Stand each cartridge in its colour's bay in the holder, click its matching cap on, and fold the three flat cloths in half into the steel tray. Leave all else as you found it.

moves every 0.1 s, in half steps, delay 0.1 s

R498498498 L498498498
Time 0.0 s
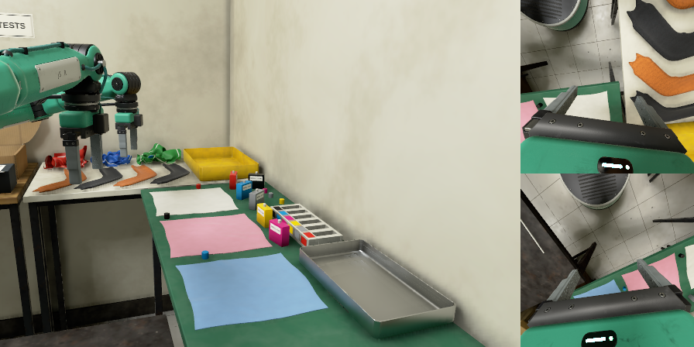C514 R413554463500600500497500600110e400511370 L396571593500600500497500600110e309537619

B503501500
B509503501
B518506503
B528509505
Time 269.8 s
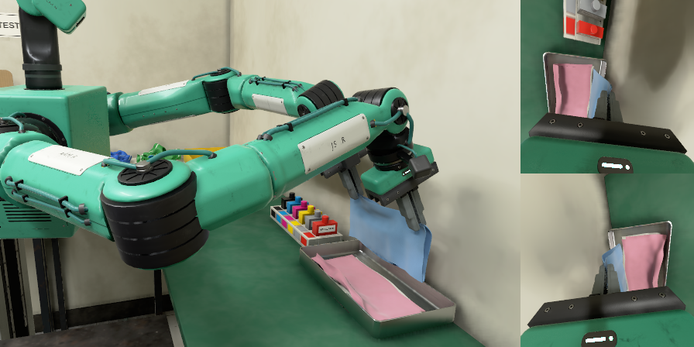C514 R571563426545588516417548471003e472537365 L556566469545588516583452529003e476516536

R510498503 L510496503
R502498502
L498498502
hold
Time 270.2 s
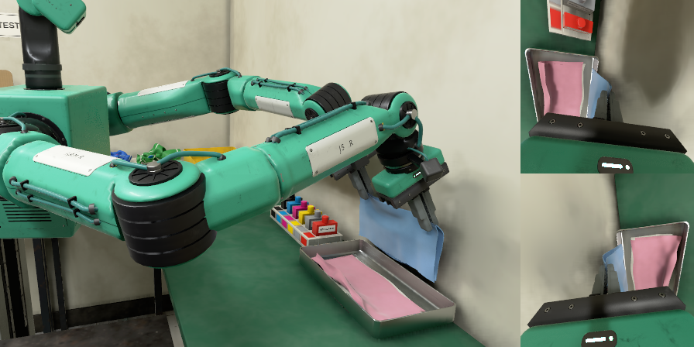C514 R573564426547587516418550471003e472538366 L559565470547587517582450529003e476516535

hold
hold
hold
hold
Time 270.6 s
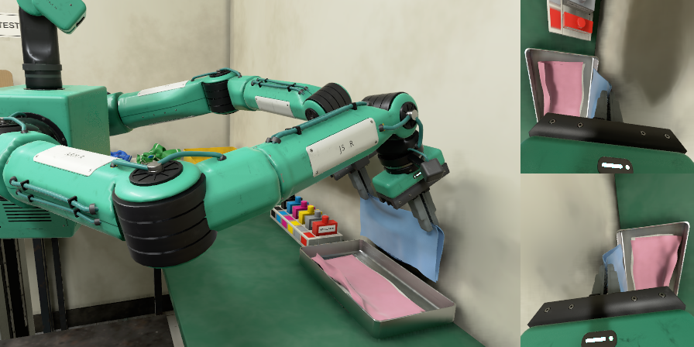C514 R573564426547587516418550471003e472538366 L559565470547587517582450529003e476516535

hold
hold
hold
hold
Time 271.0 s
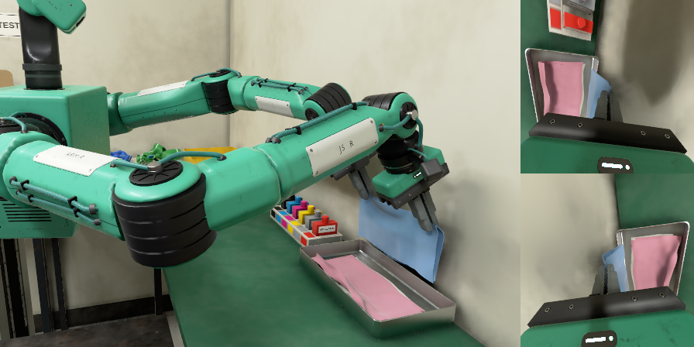C514 R573564426547587516418550471003e472538366 L559565470547587517582450529003e476516535

hold
hold
hold
hold
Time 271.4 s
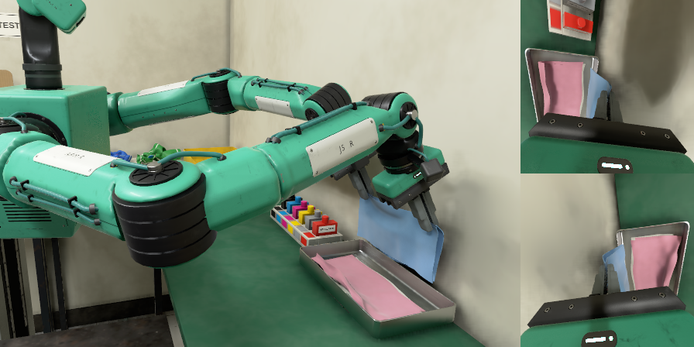C514 R573564426547587516418550471003e472538366 L559565470547587517582450529003e476516535

hold
hold
hold
hold
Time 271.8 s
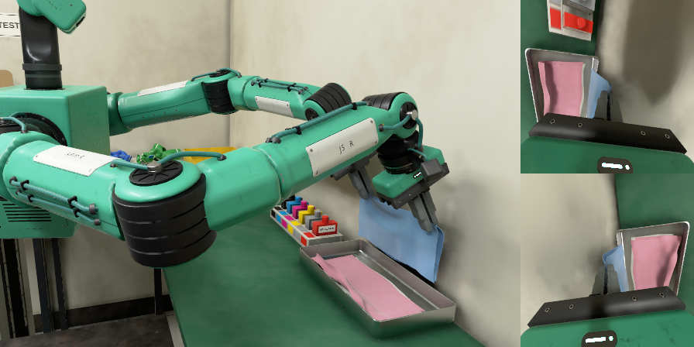C514 R573564426547587516418550471003e472538366 L559565470547587517582450529003e476516535

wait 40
R498500502500500498500 L500502502500500498500
R500506502 L500506502
R500514502501500496500 L500514502503500496500
R499520504501500494500 L499520504503500494500
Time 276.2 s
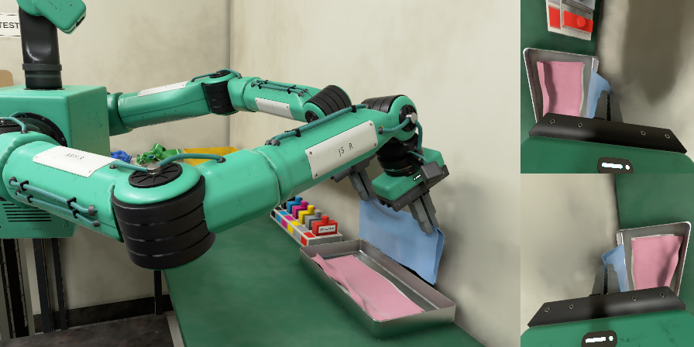C514 R574566426549586517419552471003e472539365 L559568470548586518581448528003e476517535

R500524502501500494500 L499524504501500494500
R502526502503500496500 L501526504501500494500
R501524504503500496500 L501526504
R502522502501500496500 L500522502501500496500
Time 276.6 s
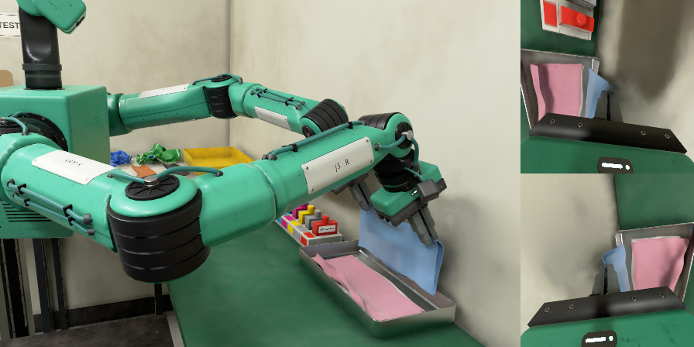C514 R575572427551584518421554472003e471542364 L560574470551584518579446528003e477520536

R500520502501500496500 L500520502
R498518502 L500520502
R494518501 L494518501
R488516498 L486514498500500502500
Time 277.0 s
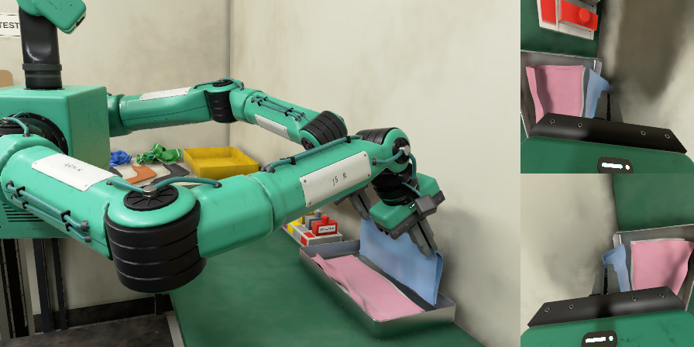C514 R574576427552583518421555472003e470545363 L560578470552583518579445528003e477522536

R483512495497500504500 L480510497499500504500
R479510495497500506500 L476508496499500504500e501502496
R479508495499500506500 L476508496497500506500e500500498
R477508494499500506500 L479508495497500506500
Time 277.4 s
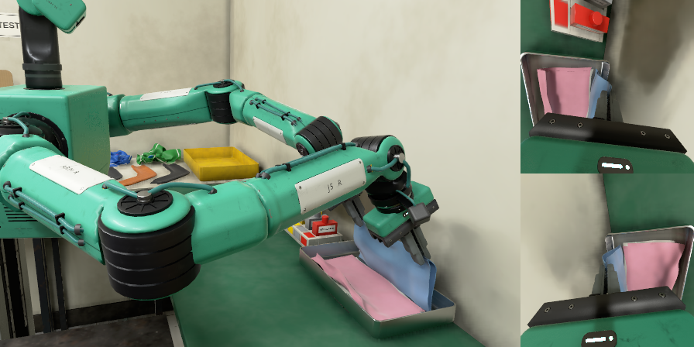C514 R570580425549585517419552472003e468545361 L555581469548586517581449529003e477522537

R477508494497500506500 L479508495497500506500
R477510494497500508500 L477510494497500508500
R477508494497500508500 L477510494497500508500
R477508494497500510500 L476508496499500508500
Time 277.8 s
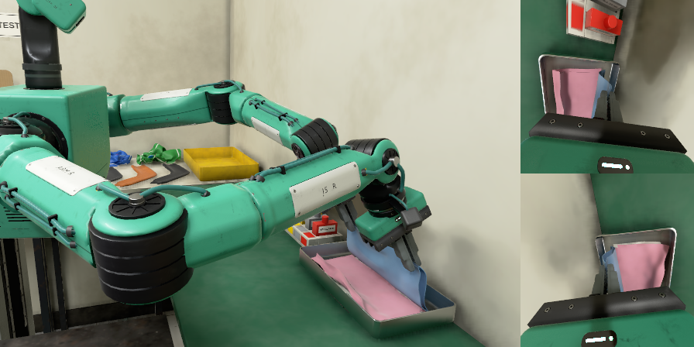C514 R566582423544588515417547470003e467545360 L551584467544589516583454529003e478523538

R477506494497500510500 L476508496498500510500
R479506495497500508500 L479508495497500510500
R482504497497500506500 L483506495497500506500
R488502498499500504500 L488502498497500504500
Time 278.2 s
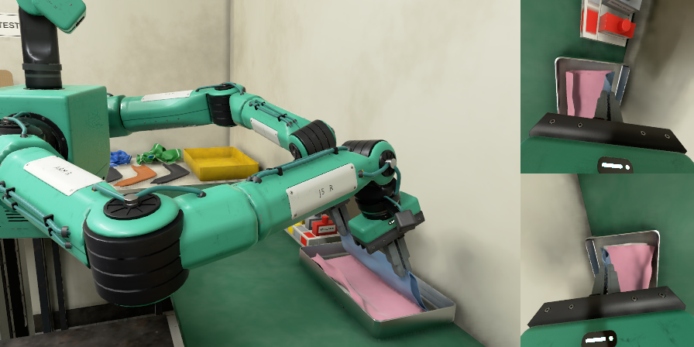C514 R562584422540591513414542470003e466545359 L547585466539591514586459530003e478525538

hold
R496498501500500502500
hold
hold
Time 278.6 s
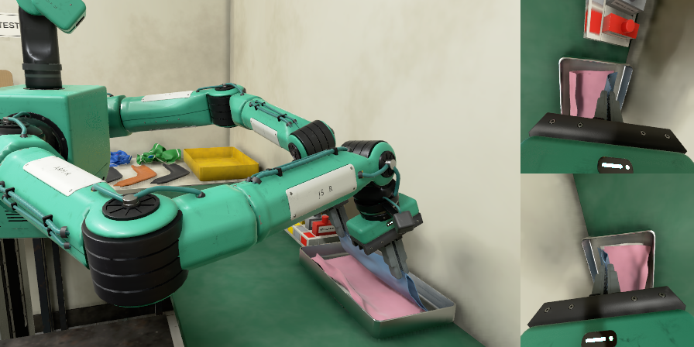C514 R561584422538591513414540470003e466545359 L547585465538591514586460530003e478525538

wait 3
R496500499 L494500501
R492504499498500502500 L490506500500500502500
R484510498497500504500 L484512498499500504500
R479516495497500506500e498498498 L481516495497500506500
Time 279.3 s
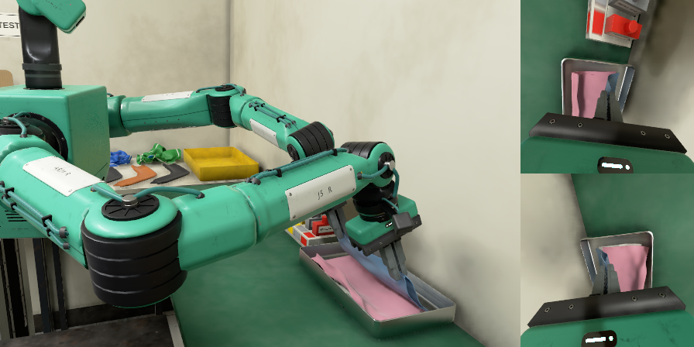C514 R560585422537592512413539469003e465546358 L545587465537592513587461531003e478526538

R477520492499500508500 L477520494497500508500
R479518495499500508500 L478522497497500508500
R480520497497500508500 L480522497497500508500
R482520497497500506500 L482520497499500506500
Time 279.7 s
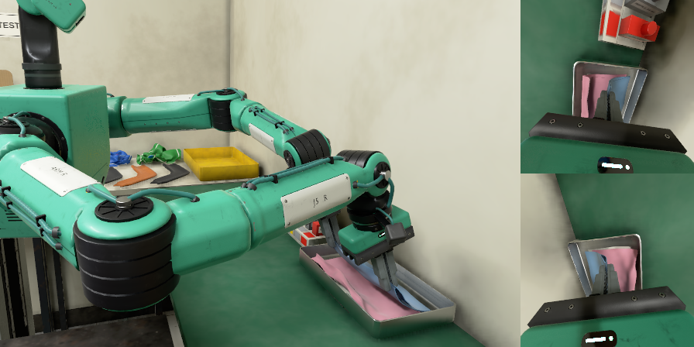C514 R556590420532594511411534469003e464546357 L541592464532594511589467531003e479529539

R484520498497500506500 L483520495499500506500
R484518496497500506500 L484520496497500506500
R486518496497500506500 L486518498497500506500
R488518498499500506500 L488518500497500506500
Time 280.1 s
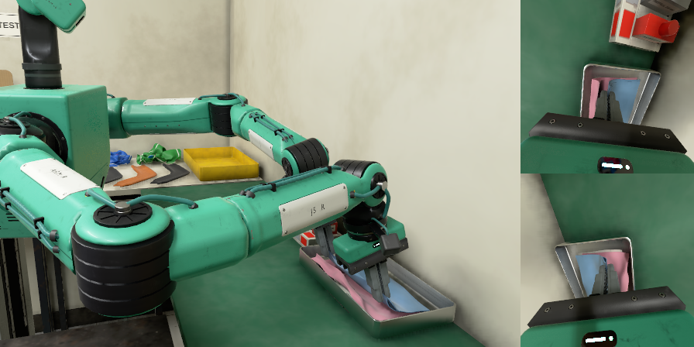C514 R553595419528596509410530468003e463547356 L538597462528596510590471532003e479532539

R490514498499500504500 L490514498e499504494
R492506499 L492508499500500502500e499504492
R496500501 Le499506494
R498498502
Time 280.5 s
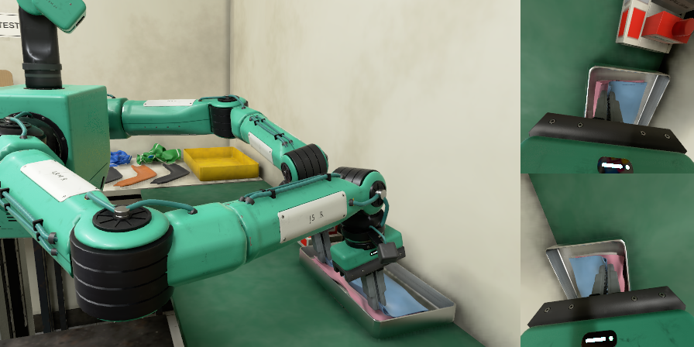C514 R552597418526596509409528468003e463548356 L537599462526596510591473532003e479533539

hold
hold
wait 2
R498498502500500500510 L498498502500500500510
hold
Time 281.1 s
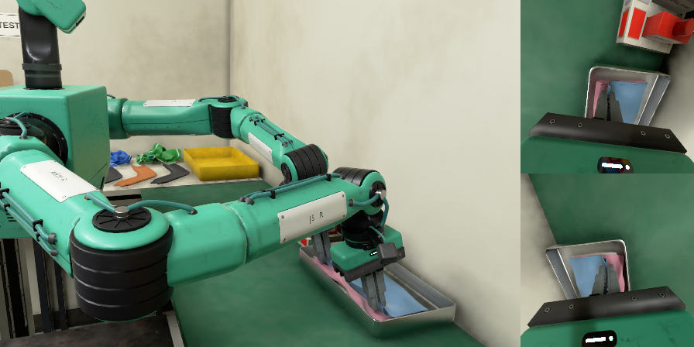C514 R552597418526596509409528468013e463548356 L537599462526596510591473532003e479533539

hold
R498496502
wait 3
R498496502 L498496502
R496492501500500498500 L496492501500500498500
R494486501501500496500 L494488501501500496500
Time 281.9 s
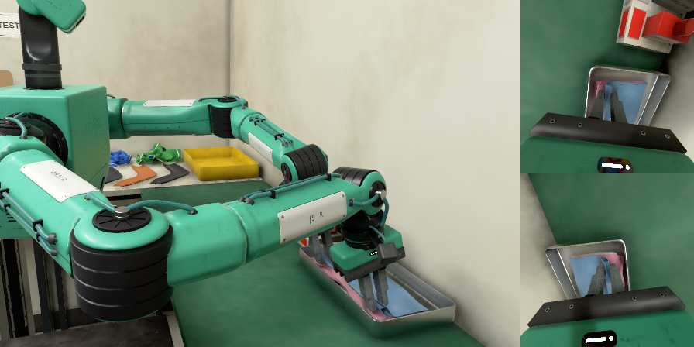C514 R552597419526596509409528468013e463548356 L537599462526596510591473532013e479532539

R494482499501500496508 L494482501501500496508
R492474499 L492474501
R492466499500500502508 L490466498500500500513
R490460500497500506500 L490460498499500504500
